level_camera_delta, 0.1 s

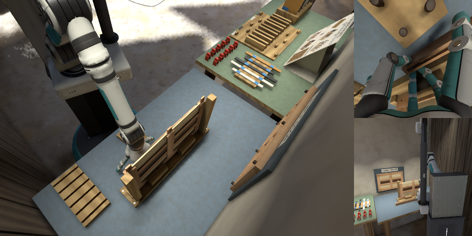R -121 902 338, 3 100 -2, 74 -3 -67, 17, tips 0 -20 146, 105 -34 135, 9 11 145, -9 11 145, -104 -34 137. Base. Camera 934, 4 85 53, 100 -5 0

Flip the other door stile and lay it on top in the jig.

R502505498502500503485t500509496i494502504m498498498r502499499l506502504 B500500500
